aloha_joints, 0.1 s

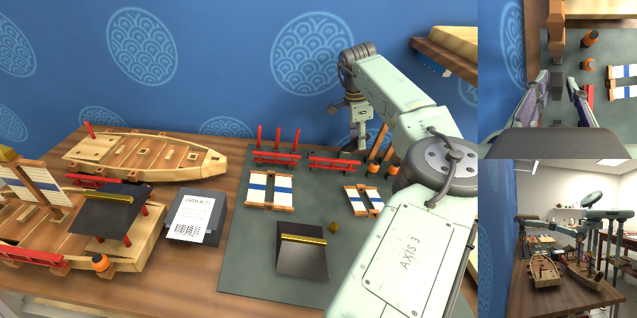R joints 22 105 -92 54 -96 101 -80, 908 -11 92, 11 -32 -94, -94 -33 0, 33. Torso joints 619. Base. Head 29 40. Camera 231 41 498, 67 37 -65, 48 -88 0
[0.378, 1.836, -1.608, 0.936, -1.673, 1.767, -1.394, 0.27, 0.619, 0.000, 0.000, 0.000, 0.501, 0.701]

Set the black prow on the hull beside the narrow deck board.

[0.376, 1.836, -1.609, 0.933, -1.673, 1.766, -1.395, 0.27, 0.619, 0.000, 0.000, 0.000, 0.502, 0.700]
